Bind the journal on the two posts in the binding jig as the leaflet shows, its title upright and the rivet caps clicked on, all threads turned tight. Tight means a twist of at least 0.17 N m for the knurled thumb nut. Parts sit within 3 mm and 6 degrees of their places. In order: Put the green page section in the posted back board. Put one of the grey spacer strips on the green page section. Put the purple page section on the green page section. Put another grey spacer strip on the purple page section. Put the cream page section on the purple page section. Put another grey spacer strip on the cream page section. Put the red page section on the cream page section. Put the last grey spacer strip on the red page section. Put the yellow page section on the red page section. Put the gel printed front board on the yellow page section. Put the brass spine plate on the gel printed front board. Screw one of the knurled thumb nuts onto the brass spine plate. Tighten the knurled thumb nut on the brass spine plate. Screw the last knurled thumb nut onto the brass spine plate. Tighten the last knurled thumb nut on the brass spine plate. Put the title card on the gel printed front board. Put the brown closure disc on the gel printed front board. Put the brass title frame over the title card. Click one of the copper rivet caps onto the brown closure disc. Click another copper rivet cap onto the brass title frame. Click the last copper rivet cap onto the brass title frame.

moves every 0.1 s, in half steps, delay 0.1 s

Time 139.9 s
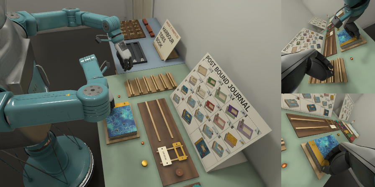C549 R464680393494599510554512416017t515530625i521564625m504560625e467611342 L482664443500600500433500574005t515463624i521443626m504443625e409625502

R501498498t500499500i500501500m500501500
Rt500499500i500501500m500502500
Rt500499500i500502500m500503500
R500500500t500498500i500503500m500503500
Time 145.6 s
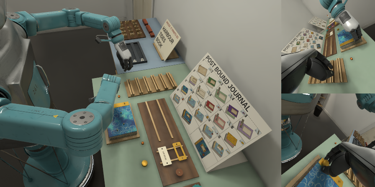C549 R464680393504599486476514596018t515530624i521564625m504562625e467603311 L482664443500600500433500574005t515463624i521443626m504443625e409625502

R500500500500582500500e495510478
R501498498500584500500e495542478
R503500499500588500500
R503500499500598500500
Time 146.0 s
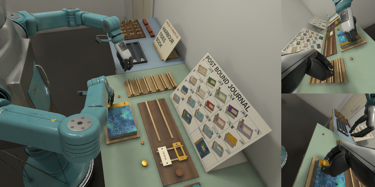C549 R464680393495599486535515593018t515530624i521564625m504562625e466607308 L482664443500600500433500574005t515463624i521443626m504443625e409625502

R503500499500608500500
R503500499500616500500e511528552
R503500499501620498500
R501500498499622497500
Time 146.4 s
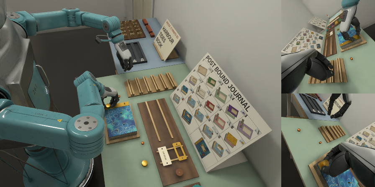C549 R464680393486599497595514528018t515530624i521564625m504562625e468614317 L482664443500600500433500574005t515463624i521443626m504443625e409625502

R501500498498622499500e503532586
R499500497497622501500e503504586
R499500497498622499500e501474585
R499498497498622499500t503510498e496478573
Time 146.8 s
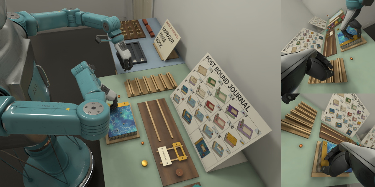C549 R464680393488599507588514454018t515530624i521564625m504562625e468615333 L482664443500600500433500574005t515463624i521443626m504443625e409625502

R498498499497610501500e494486559
R498500499499568502500
R500498500t502507498i500495499m500497499
Rt500502500i500499500m500499500
